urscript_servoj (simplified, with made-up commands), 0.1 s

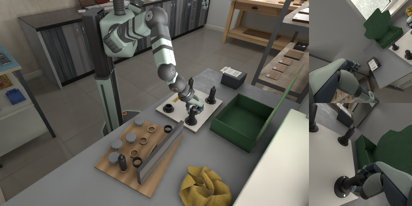R joints 127 22 -49 92 -55 -3 -31, 481 -468 85, -1 2 -100, 99 17 -1, 20, tips 13 20 104, 21 54 105, 5 52 105, -9 37 47. L joints 158 15 57 85 52 -39 -33, 489 45 422, 0 0 -100, -91 41 0, 81, tips 13 10 103, 18 -89 104, 3 -89 105, -11 -90 102. Torso joints 724. Base. Camera 358 -1107 669, -7 76 -65, 100 9 0
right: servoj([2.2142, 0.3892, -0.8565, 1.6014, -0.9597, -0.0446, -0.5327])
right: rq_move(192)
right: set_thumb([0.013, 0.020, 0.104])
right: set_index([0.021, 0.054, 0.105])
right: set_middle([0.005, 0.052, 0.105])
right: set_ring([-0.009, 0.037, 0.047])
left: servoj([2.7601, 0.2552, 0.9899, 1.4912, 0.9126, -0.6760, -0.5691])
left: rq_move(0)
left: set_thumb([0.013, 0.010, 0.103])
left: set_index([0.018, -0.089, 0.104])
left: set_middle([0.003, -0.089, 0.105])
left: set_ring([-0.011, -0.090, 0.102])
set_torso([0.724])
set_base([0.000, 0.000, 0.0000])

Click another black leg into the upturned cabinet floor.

right: servoj([2.2229, 0.3870, -0.8627, 1.6132, -0.9622, -0.0516, -0.5348])
right: rq_move(239)
right: set_thumb([0.016, 0.043, 0.097])
right: set_index([0.019, 0.044, 0.102])
right: set_middle([0.004, 0.043, 0.101])
left: servoj([2.7640, 0.2528, 0.9904, 1.4880, 0.9148, -0.6807, -0.5698])
set_base([0.000, 0.000, -0.0001])
